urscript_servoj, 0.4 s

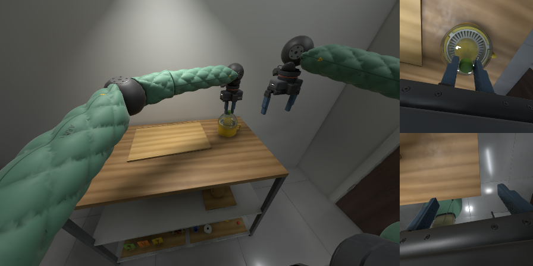R joints 135 80 -114 122 -73 103 -137, 563 -472 248, 0 0 -100, 0 -100 0, 110. L joints 100 -12 -92 60 -80 91 -108, 783 -373 148, 0 0 -100, 0 -100 0, 28. Torso joints 461. Camera 146 -30 488, 79 -21 -57, -26 -97 0
servoj([2.3518, 1.3893, -1.9916, 2.1329, -1.2775, 1.7926, -2.3951]) # right
rq_move(0) # right
servoj([1.7444, -0.2057, -1.6120, 1.0515, -1.3931, 1.5839, -1.8885]) # left
rq_move(189) # left
set_torso([0.461])

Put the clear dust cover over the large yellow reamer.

servoj([1.7519, -0.2045, -1.6016, 1.0498, -1.3857, 1.5900, -1.8896]) # left
rq_move(64) # left
